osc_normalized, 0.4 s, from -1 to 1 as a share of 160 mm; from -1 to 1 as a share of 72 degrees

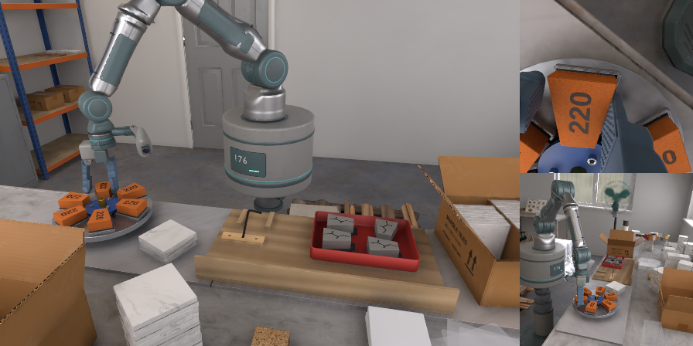R 537 -243 860, 0 1 -100, -61 79 1, 59. Base. Camera 1157 610 1353, -79 -44 -42, -49 87 -1

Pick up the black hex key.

[-0.016, 0.096, 0.397, -0.005, 0.000, 0.010, -0.30, 0.000, 0.000, 0.000]
